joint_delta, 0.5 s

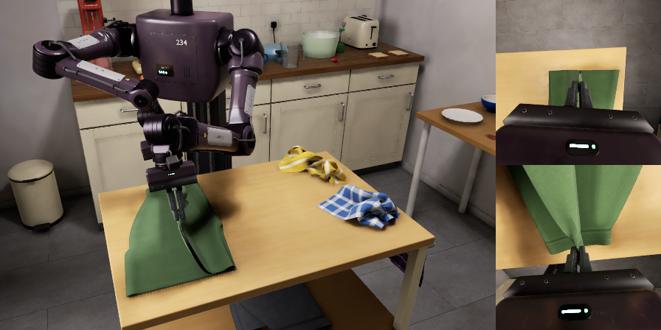R joints 91 13 -111 117 -65 -1 161, 273 10 908, -15 7 -99, 51 -85 -14, 5. L joints 36 7 -12 86 -3 -110 41, 620 236 1011, 18 22 -96, 54 -84 -8, 4. Torso joints 785. Base. Camera 1381 656 1597, -84 -27 -47, -31 95 0

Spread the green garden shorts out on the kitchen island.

R477572484508556486434499 L535502397401520561577499 B500500500
